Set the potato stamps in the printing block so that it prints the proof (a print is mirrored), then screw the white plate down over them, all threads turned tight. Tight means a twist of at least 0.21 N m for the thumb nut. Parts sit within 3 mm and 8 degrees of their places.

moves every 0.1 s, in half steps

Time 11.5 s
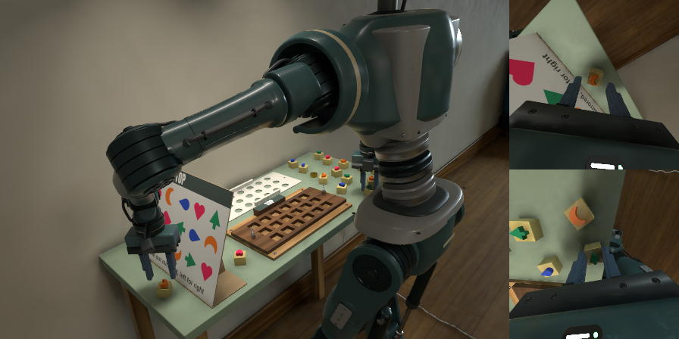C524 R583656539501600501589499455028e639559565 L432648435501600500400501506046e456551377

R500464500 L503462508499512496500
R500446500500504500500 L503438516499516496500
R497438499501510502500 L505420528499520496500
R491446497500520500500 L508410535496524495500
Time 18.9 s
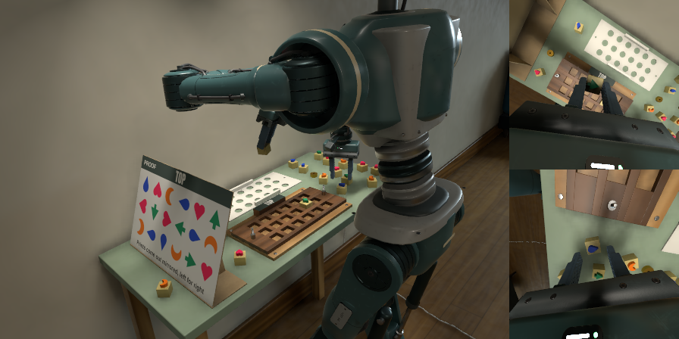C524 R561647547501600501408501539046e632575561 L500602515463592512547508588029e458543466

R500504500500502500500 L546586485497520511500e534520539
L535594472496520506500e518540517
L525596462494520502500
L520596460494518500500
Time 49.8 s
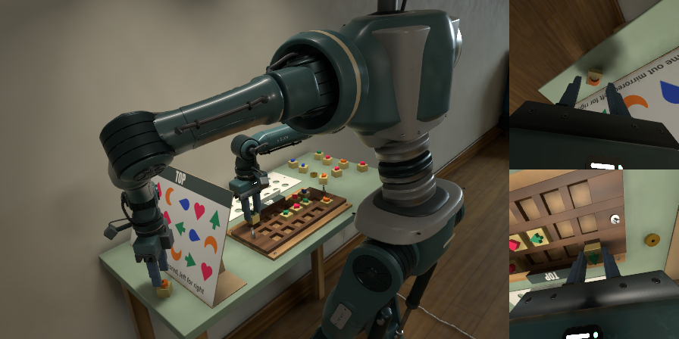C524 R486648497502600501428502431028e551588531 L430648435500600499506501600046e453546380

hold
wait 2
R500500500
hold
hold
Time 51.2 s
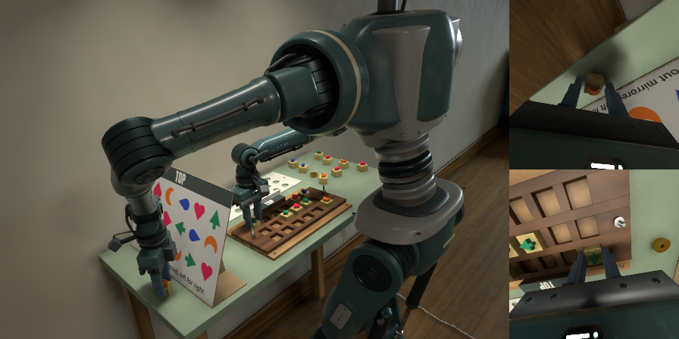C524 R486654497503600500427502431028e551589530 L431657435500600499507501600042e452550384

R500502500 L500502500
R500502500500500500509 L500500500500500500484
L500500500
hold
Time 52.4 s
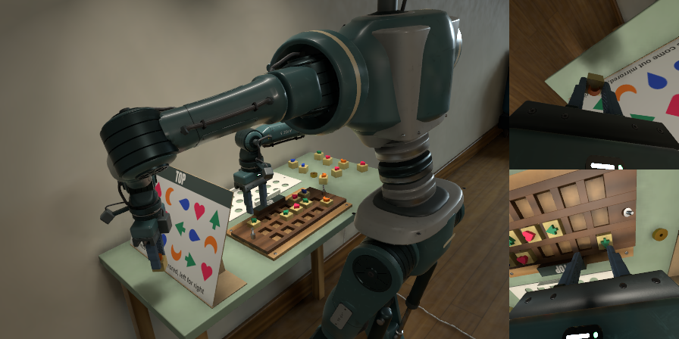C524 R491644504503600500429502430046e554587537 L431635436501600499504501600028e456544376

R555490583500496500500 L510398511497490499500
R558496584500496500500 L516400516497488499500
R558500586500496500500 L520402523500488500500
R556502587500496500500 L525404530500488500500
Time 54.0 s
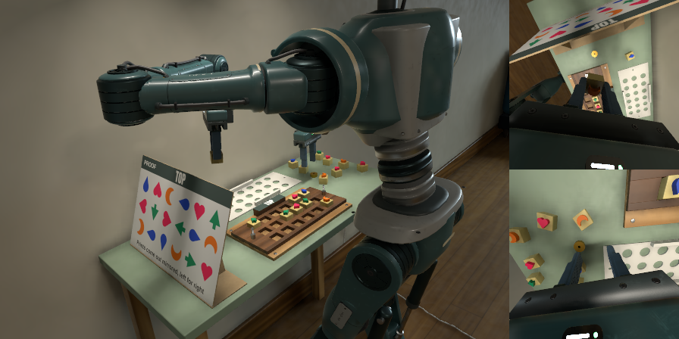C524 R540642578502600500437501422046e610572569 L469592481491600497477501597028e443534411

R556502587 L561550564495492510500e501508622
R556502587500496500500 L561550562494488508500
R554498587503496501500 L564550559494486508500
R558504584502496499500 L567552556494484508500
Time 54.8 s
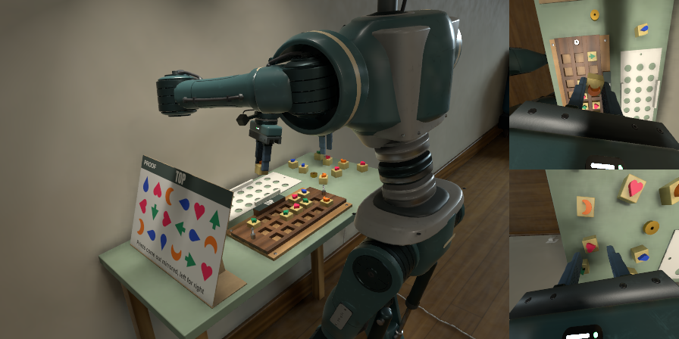C524 R560646610501600499442500419046e618568570 L497615507482597485454505589028e454546459

R507516508502498499500 L561562556510478499500e547540558
L556568553518478496500
L547578546520478491500
L537588536520478485500
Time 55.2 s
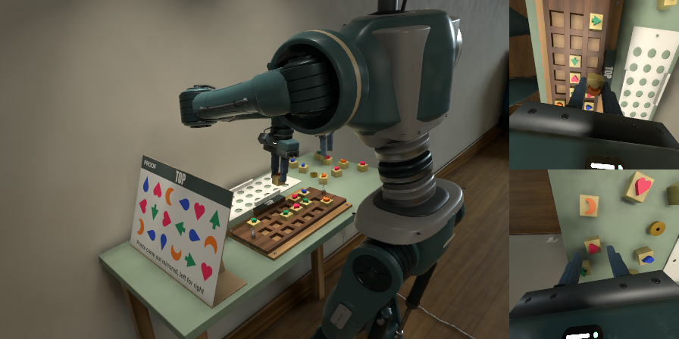C524 R561648610501600500443501418046e618568569 L509631517488599494440498580028e463556468

L523592524516478480500
L512590511509482478500
L503568503506490485500
L500544500503496495500
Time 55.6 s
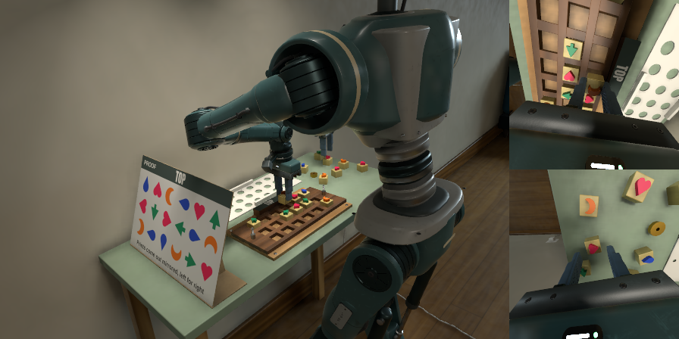C524 R561648610502600500443501418046e618568569 L511648520500600499431501572028e465568465

L500520500
L500506500
hold
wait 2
R502512499500502500496 L499504498e499494503
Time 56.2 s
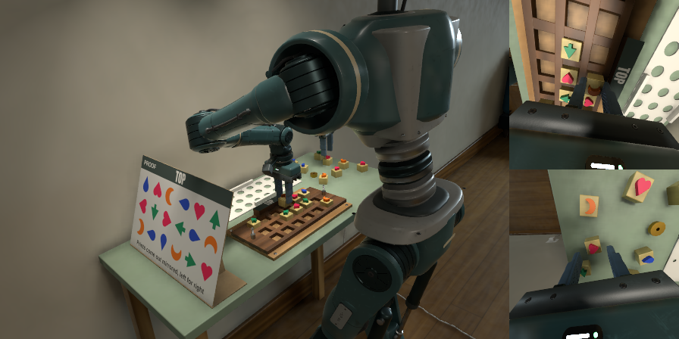C524 R561648610502600500442501418046e618568569 L511649520500600499431500572028e465570464

R503524501 L501508497
R502530499498502501500 L502512499
R502528499 L500516500
R502524499 L497518499
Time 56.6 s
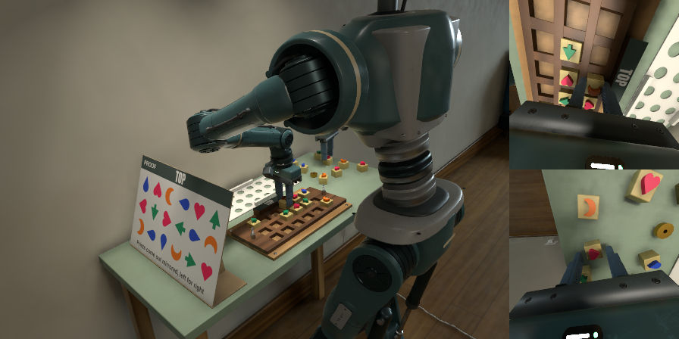C524 R561653610501600499441500419042e616570569 L511652519500600500431500572028e466570465

R500520500 L499516498
R498512501 L500510500
R500506500 L501504502
hold
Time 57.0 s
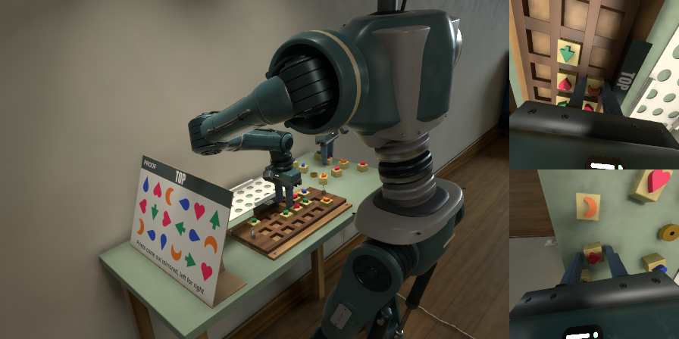C524 R562656610501600499441500419042e615572568 L511654519500600499431500572028e466571465

L500500500
R500500500501500502484 L500502500500500500509
hold
hold
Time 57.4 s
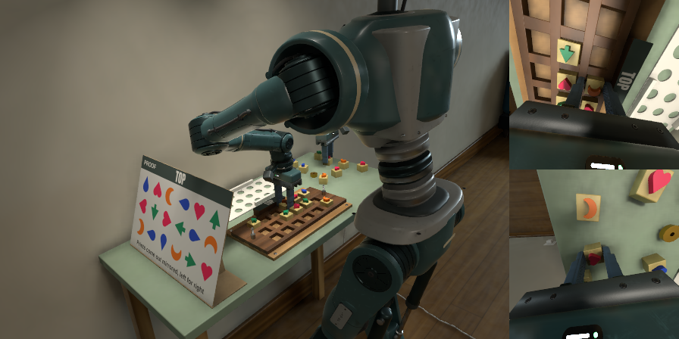C524 R562656610501600499441500419033e616572568 L511654519500600499431500572035e467572465

hold
R500498500 L500496500
R500482500 L500480500
R500462500 L498460501498502501509
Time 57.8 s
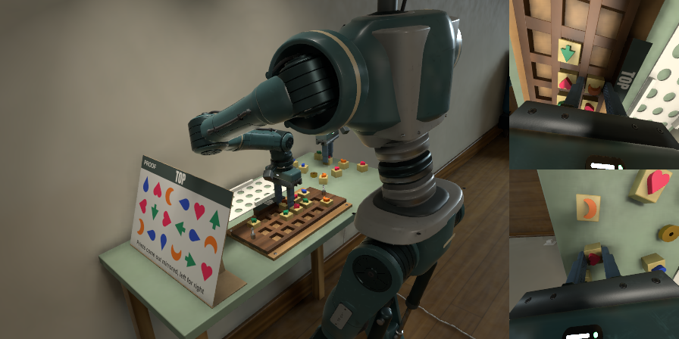C524 R562655610500600499441500419028e616571568 L511653519500600499431500572037e466571465

R497442499500496500500 L491444499494504508500
R493434492499490498500 L480434498489508516500
R480444471499480498500 L465420501486506522500
R465460446500472500500 L448410503485502524500
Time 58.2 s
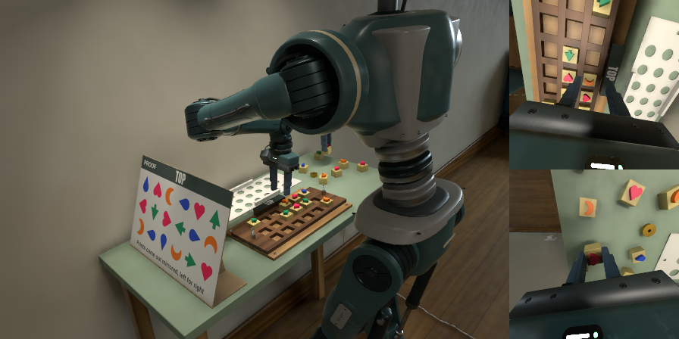C524 R560642607501600499448500415028e620566570 L507639519490599493434499575046e465562468

R454478425500468500500 L437410502487498523500e490432514
R446490415500468500500 L431414502492496520500
R442498410500470500500 L422424499497496511500
R442500410500470500500 L415438497503496503500
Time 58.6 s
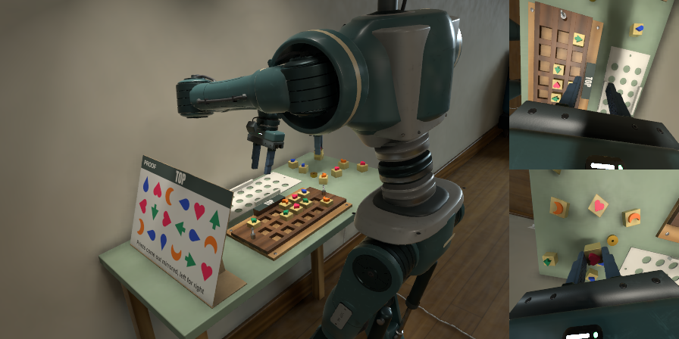C524 R549639590501600500469501405028e618567570 L492620519477596487433494574046e461549468

R442500410498470501500 L405464494509496495500
R443500411498470501500 L403490492513496489500
R444500413499472498500 L404522492515494487500
R443500411500472500500 L408544495513492487500
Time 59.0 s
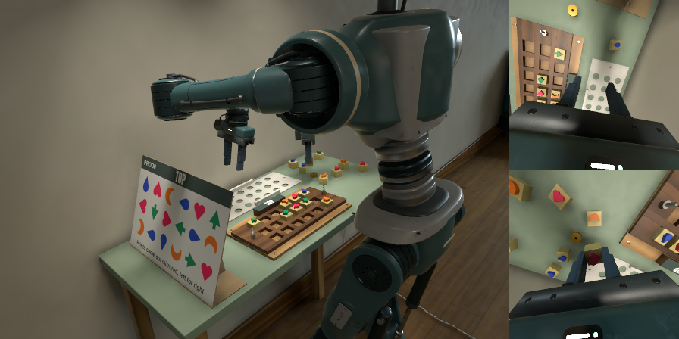C524 R537640571501600500491500400028e609571569 L472617518483598494430493571046e451547453

R443500411498472501500 L412558496509492491500
R443500411498470501500 L416566494506492494500e491528467
R443498411500470500500 L422572492505492496500e497530478
R443498411500470500500e427512489 L429576490503490497500e503532489
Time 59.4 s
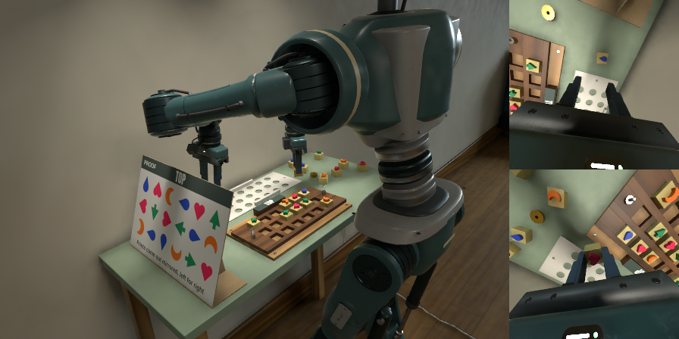C524 R526640554501600500510500400028e596576567 L455629517489599498426493567046e449554446

R443500411500472500500 L444580489502488493500
R444500413500472500500 L461578492503488489500
R443500411500470500500 L481558494502490487500
R443500411500470500500 L495532497503494489500
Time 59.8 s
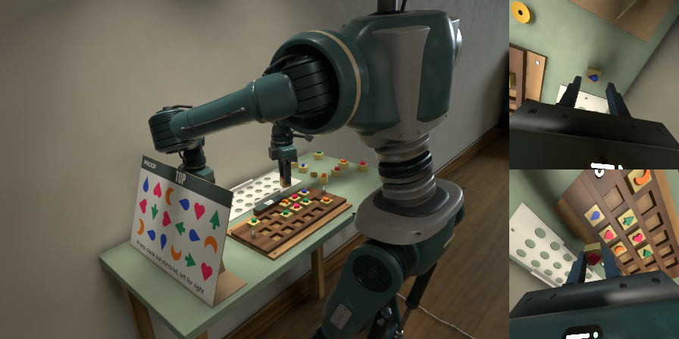C524 R512640533502600501534500406028e580578562 L445647514497600499420499560046e451562445

R443498411500470500500 L501512502502498493500
R444500413500470500500
R444506415499470503500
R447512418499468503500
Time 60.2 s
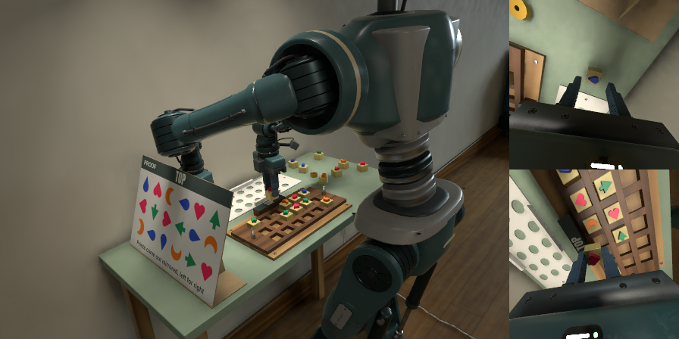C524 R500640514501600501554500416028e563580552 L445648515501600500419501559046e451563445

R463524439500470500500
R477536463500474500500
R490540482
R496534495501496502500
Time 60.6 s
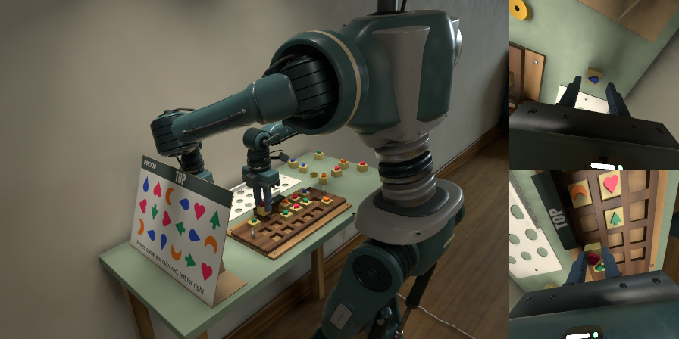C524 R494647505501600501568500427028e555582545 L445648515501600500419501559046e451563445

R500520500
hold
hold
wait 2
R501504502498500501500
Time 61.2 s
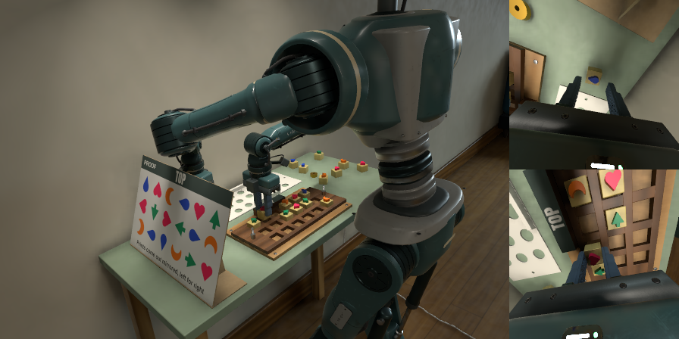C524 R494649505501600501568500427028e556582544 L445648515500600500419501559046e451563445

R503508503
R503512503498500501500
R503516501
R500518500
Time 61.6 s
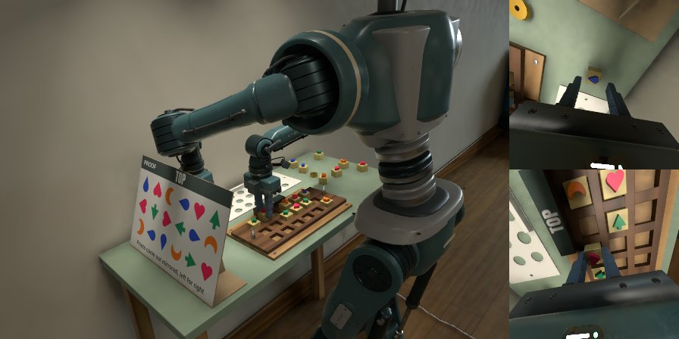C524 R494652505500600500568500427028e557583544 L445648515500600500419501559046e451563445

R500516500
R500510500
R500506500499500498509
hold
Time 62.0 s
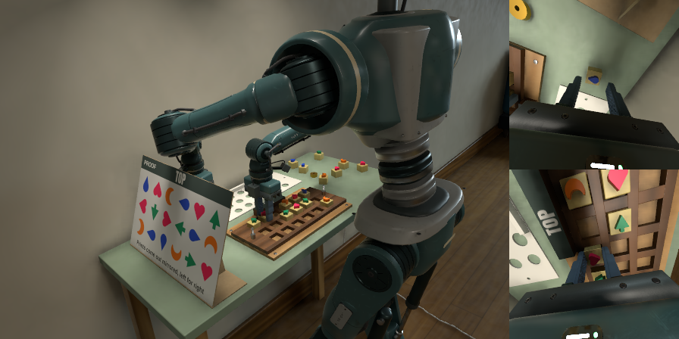C524 R494654505501600500569499427034e557584543 L445648515500600500419501559046e451563445

hold
hold
R500496500
R500480500
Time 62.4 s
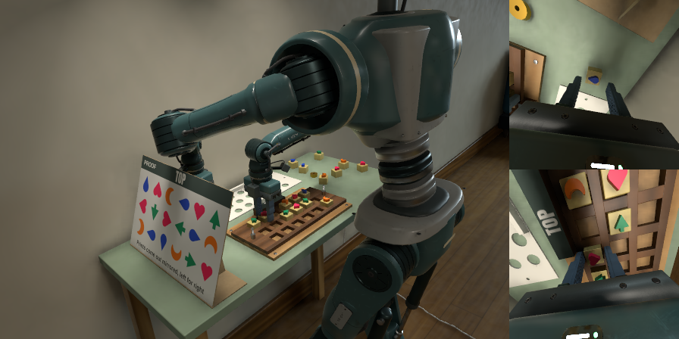C524 R494654505501600500569499427037e557584543 L445648515500600500419501559046e451563445

R501462502501498502509
R507452515501496502500
R515452533500494500500
R527466561499492498500
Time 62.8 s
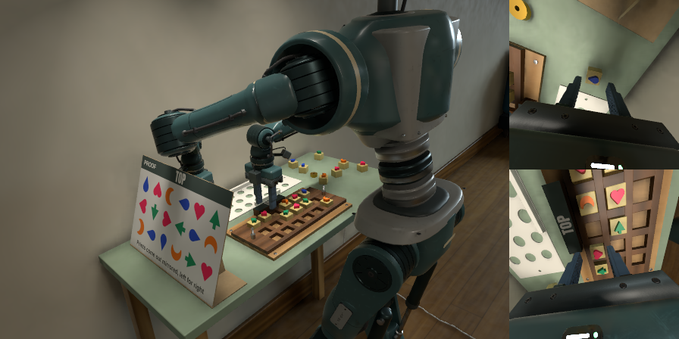C524 R496644510500600500571500430046e558580548 L445648514501600500419501559046e451563445

R537484585499490498500
R543496597500490500500
R546498601500490500500
R546500601500490500500e569486542
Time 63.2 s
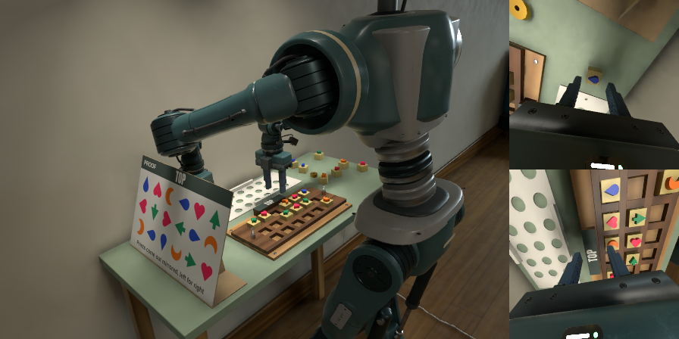C524 R505643528501600500575499434046e571576560 L445648515501600500419501559046e451563445

R544500601502490499500
R544502599502490499500
R544500599500490500500
R544500601500490500500
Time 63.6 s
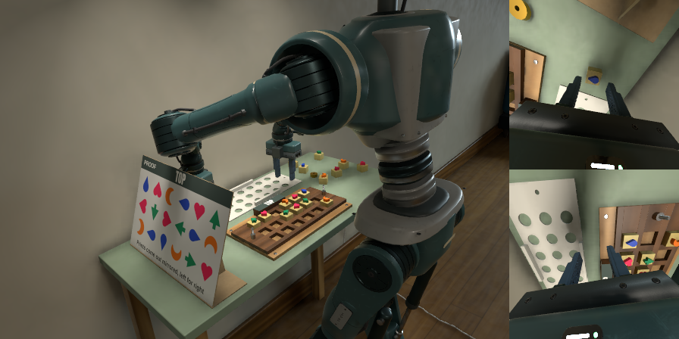C524 R515643552501600500581499441046e585572567 L445648514501600500419501559046e451563445

R545502603500490500500
R544502601502490499500
R546500601502490499500
R544500601500490500500
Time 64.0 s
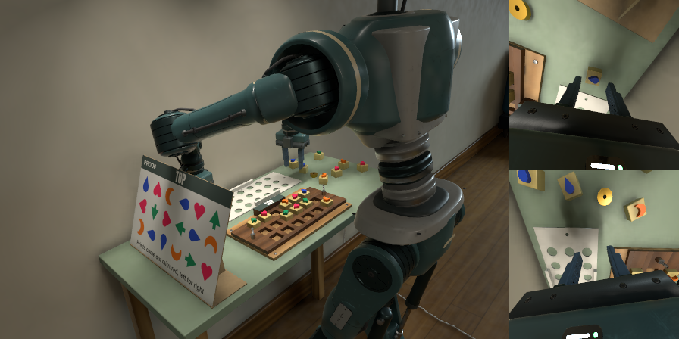C524 R525643574501600500585499447046e596568571 L445648514501600500419501559046e451563445

R544502599500490500500
R542506595502490499500
R540514588502490499500
R527522561500490500500
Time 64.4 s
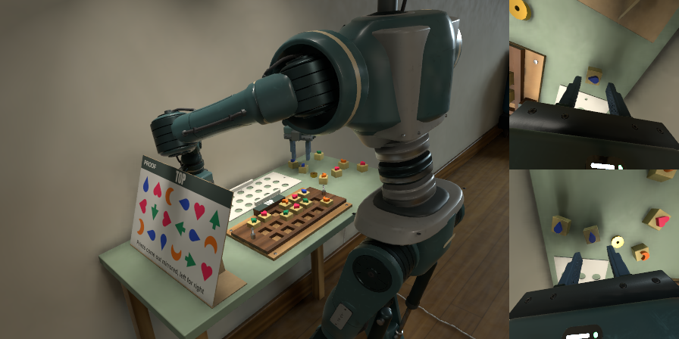C524 R533644592501600500588499453046e601565572 L445648514500600500419501559046e451563445

R515526533500494500500
R506518511502496499500
R501506502
hold
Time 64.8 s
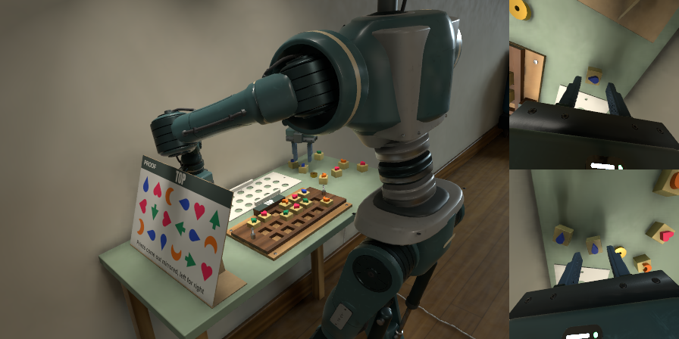C524 R535648596501600500590499456046e600567572 L445648514500600500419501559046e451563445

hold
hold
R500512500500502500496
R503522501
R503530501500502500500
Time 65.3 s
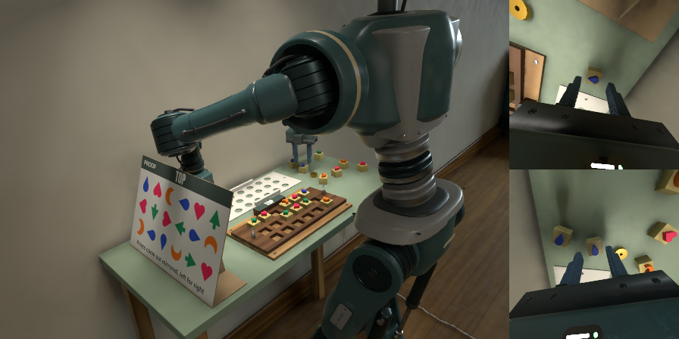C524 R535650596501600500589499455042e600568571 L445648514500600500419501559046e451563445

R503528501500502500500
R502524499
R500518500
R500514500
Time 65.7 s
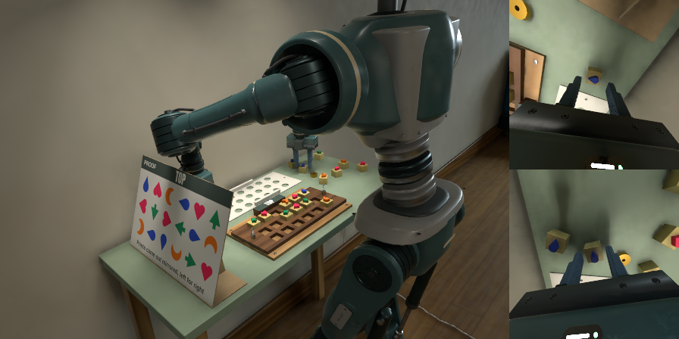C524 R535655596501600500589499455042e598570570 L445648515500600500419501559046e451563445

R500508500
hold
hold
R500500500500500500484
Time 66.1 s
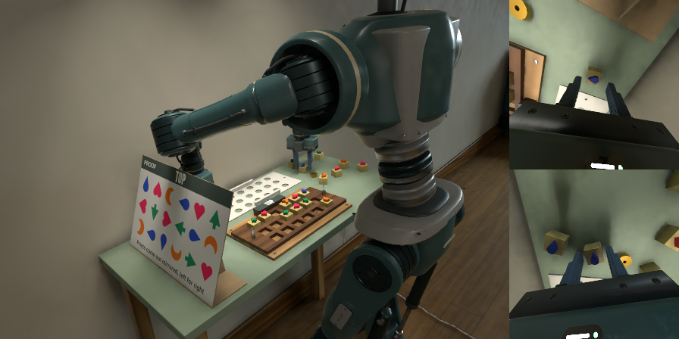C524 R535656596501600500589499455042e598570570 L445648515500600500419501559046e451563445

hold
hold
hold
R500496500
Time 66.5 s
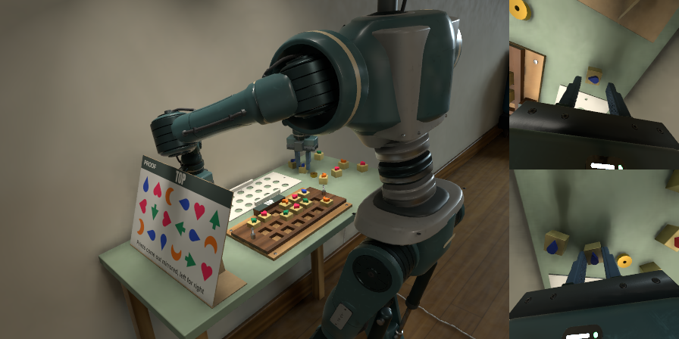C524 R535656596501600500589499455028e598570570 L445648515500600500419501559046e451563445

R500480500
R500460500
R499440496500502500500
R499430485500504500500
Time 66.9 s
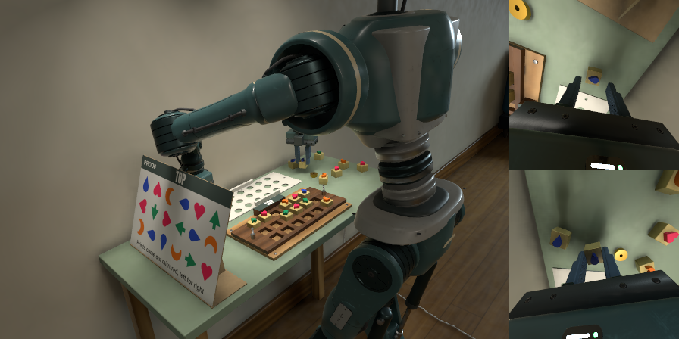C524 R535649596501600500589499454028e600567572 L445648515501600500419501559046e451563445

R499440458500508500500
R500462430500510500500
R501484407498510501500
R501496394498510501500
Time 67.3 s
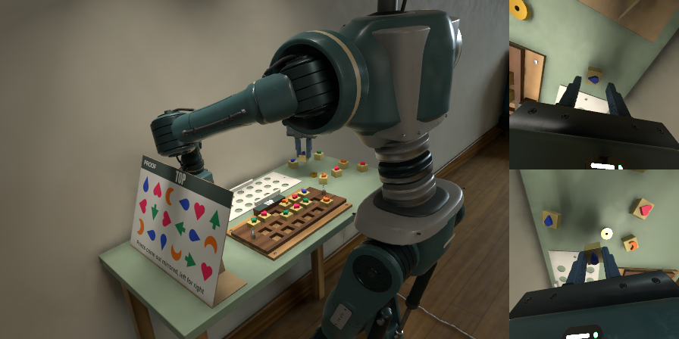C524 R535639583501600501586500449028e606564573 L445648514501600500419501559046e451563445

R499500389499512498500
R499500389499512498500
R499500389498512501500
R501500390498512501500
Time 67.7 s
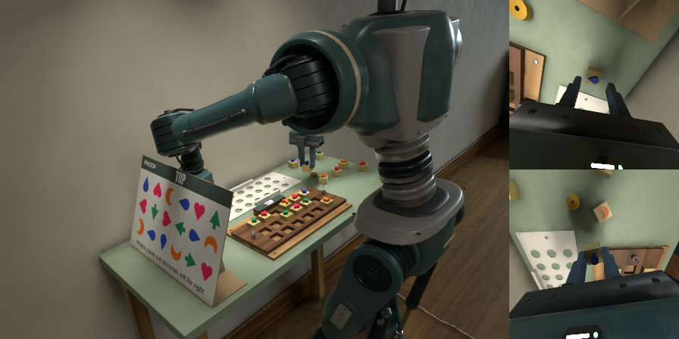C524 R535639559501600501581500441028e606567572 L445648514501600500419501559046e451563445

R499500391500512500500
R499500391500510500500
R499500391500510500500
R499500391499512498500
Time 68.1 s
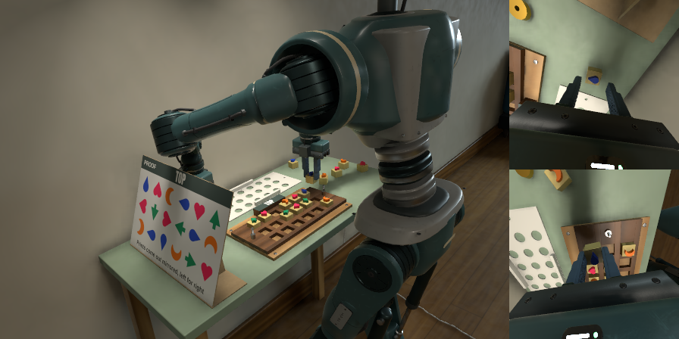C524 R535639535501600501576501435028e600573569 L445648515500600500419501559046e451563445

R500502392499512498500
R500508399498512501500
R499524420498510501500e461534473
R499538448500508500500
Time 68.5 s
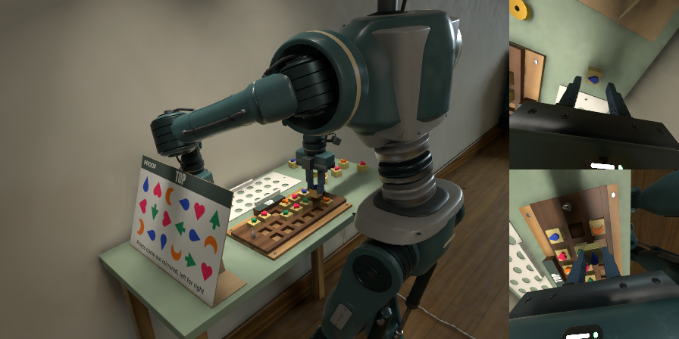C524 R535642515501600501571500429028e591581563 L445648514500600500419501559046e451563445

R499542477500506500500
R500538494
R500522500
hold
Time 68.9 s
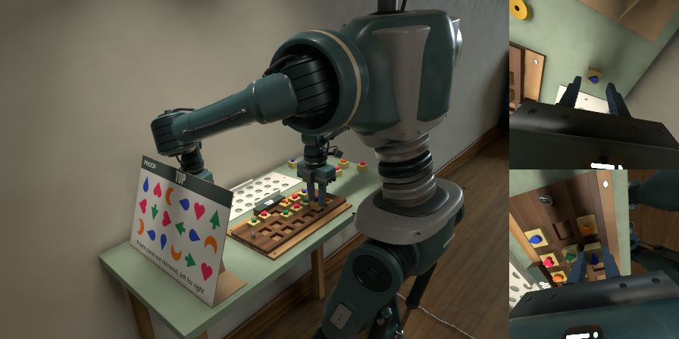C524 R535649512501600501569500427028e590585561 L445648515500600500419501559046e451563445

hold
hold
hold
R502504499 L501512497500498500496
R503508501 L501524497
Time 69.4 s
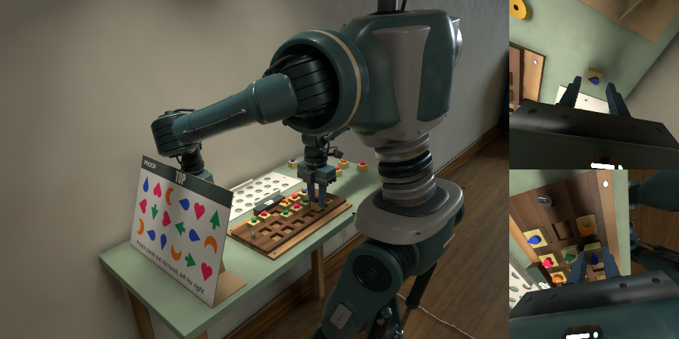C524 R535650512501600501569500427028e590585560 L445650514501600500419501558042e451564445

R503512501498500501500 L501530497
R500516500 L500528500
R500518500 L500524500
R498514501 L500518500
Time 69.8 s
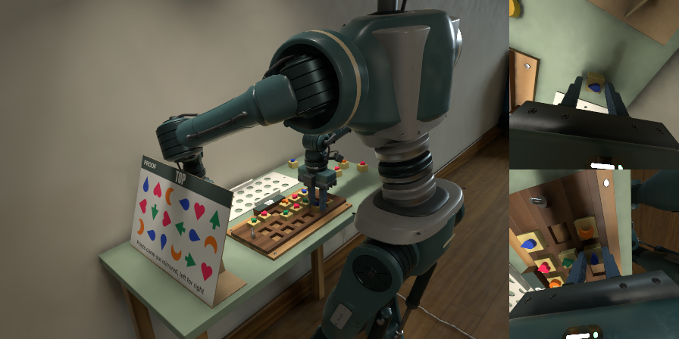C524 R535653512501600500569500427028e591586560 L445656514501600500419501558042e453567447

R500508500 L500512500
R500504500
R500502500 L500502500
hold
R500502500500500500509 L500502500498500501484
